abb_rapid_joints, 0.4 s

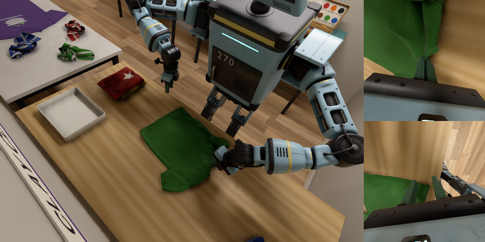R joints 111 61 -126 144 -114 70 -24, 259 -247 120, -1 0 -100, -94 -34 1, 36. L joints 83 54 -96 108 84 -52 -130, 407 193 56, 0 -39 -92, 1 92 -39, 3. Torso joints 483. Base. Camera 846 301 844, -51 -37 -78, -68 73 10
T_ROB_R: MoveAbsJ [110.9,60.6,-125.6,143.8,-113.7,70.2,-23.6], vmax, fine, tool0;
T_ROB_R: g_MoveTo 36.4;
T_ROB_L: MoveAbsJ [82.7,54.1,-96.1,108.1,84.0,-52.5,-129.5], vmax, fine, tool0;
T_ROB_L: g_MoveTo 2.8;
Set_torso [483.2];
Set_base [0.0,0.0,0.0];

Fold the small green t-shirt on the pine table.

T_ROB_L: MoveAbsJ [79.8,57.5,-95.2,104.7,91.4,-47.8,-140.3], vmax, fine, tool0;
T_ROB_L: g_MoveTo 5.5;
Set_base [0.1,-0.1,0.0];
